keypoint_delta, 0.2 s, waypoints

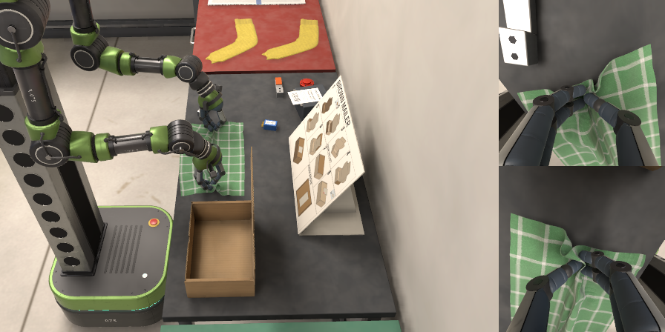R -135 1134 1047, 1 100 0, -92 1 -38, 0, tips 0 -8 145, 12 4 146, -12 4 146. L -140 1134 1326, 1 100 0, 90 -1 -43, 0, tips 0 12 145, 12 -3 146, -12 -2 146. Base. Camera 1151, -1 71 70, 100 1 0

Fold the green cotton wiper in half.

R500498501499500500499500500t500525486i500481490m500481491 L500497498500500501500499501t500475486i500517490m500520489 B500500500
